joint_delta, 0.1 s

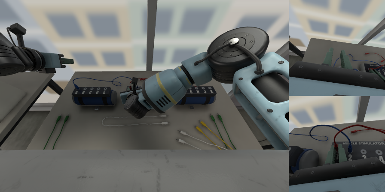R joints 125 -3 -127 103 -157 71 124, 543 78 880, 85 22 -48, 26 -97 1, 11. L joints 146 75 -118 124 52 -50 -120, 566 347 1047, 81 -7 -59, -9 -100 0, 25. Torso joints 409. Base. Head 0 54. Camera 185 0 1305, 59 0 -81, 0 -100 0

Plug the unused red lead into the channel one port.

R492495490490495494507489 L500499500498501501499500 B500500500
